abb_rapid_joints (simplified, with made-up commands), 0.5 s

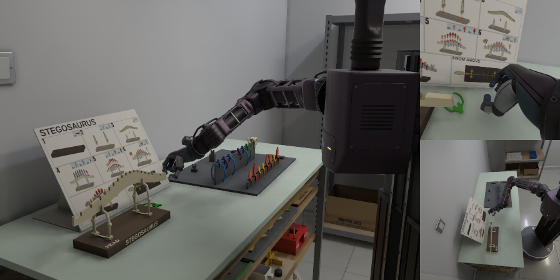R joints 82 65 -109 111 21 -61 135, 539 -299 77, 42 24 -88, 62 -78 8, 9, tips 14 24 91, 15 55 92, 6 37 62, -8 34 56, -18 33 50. Torso joints 668. Base. Camera 359 913 474, 4 -97 -22, -100 -4 0
MoveAbsJ [81.8,65.5,-108.9,111.1,21.3,-60.8,135.0], v10, fine, tool0;
g_MoveTo 9.5;
Set_thumb [14.3,23.8,90.6];
Set_index [14.6,55.0,91.8];
Set_middle [5.7,36.8,62.2];
Set_ring [-8.5,33.7,55.5];
Set_little [-18.0,32.6,49.7];
Set_torso [667.9];
Set_base [0.0,0.0,0.0];

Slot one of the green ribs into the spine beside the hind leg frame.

MoveAbsJ [74.3,56.5,-107.5,108.4,21.2,-73.4,153.1], v150, fine, tool0;
g_MoveTo 9.3;
Set_thumb [14.4,23.8,90.6];
Set_middle [5.7,36.8,62.3];
Set_little [-17.8,32.5,49.6];
Set_base [-0.1,-0.1,0.0];
